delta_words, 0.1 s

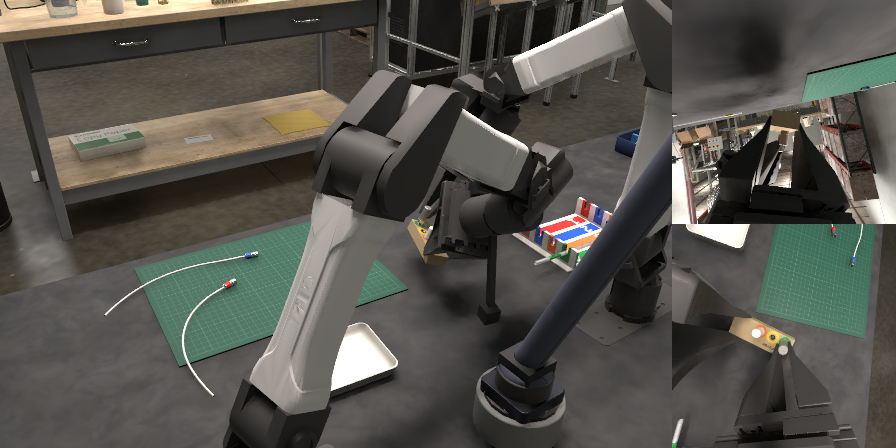R 141 486 873, -54 81 -24, -72 -30 62, 11. L 149 522 804, -40 55 74, -91 -35 -23, 31. Camera 581, 0 51 86, 100 1 0

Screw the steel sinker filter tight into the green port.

R right 3 down 1 near 2 tipnear 5 cw 13 close 3 L right 2 down 1 near 2 tipaway 0 close 10
